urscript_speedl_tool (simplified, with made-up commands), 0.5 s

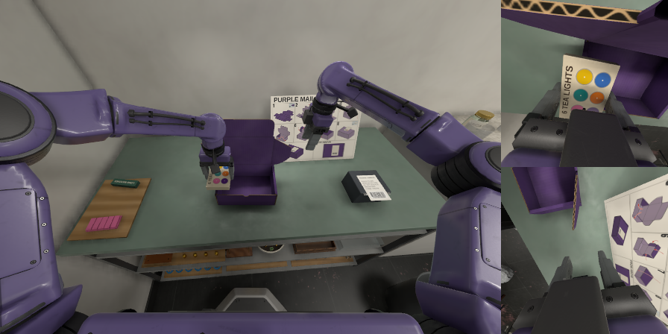R 209 390 467, -7 100 0, 0 0 100, 51. L -115 487 388, -1 100 -1, 100 1 0, 81. Base. Head 0 49. Camera 1456, 0 75 66, 100 0 0

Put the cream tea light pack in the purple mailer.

right: speedl(in_tool([0.000, 0.000, 0.000, 0.00, 0.00, 0.00]), a=5)
right: rq_move(118)
left: speedl(in_tool([0.025, 0.079, 0.159, 0.00, 0.00, 0.00]), a=5)
left: rq_move(49)
set_base([0.000, 0.000, 0.000])
set_head([0.00, 0.00])
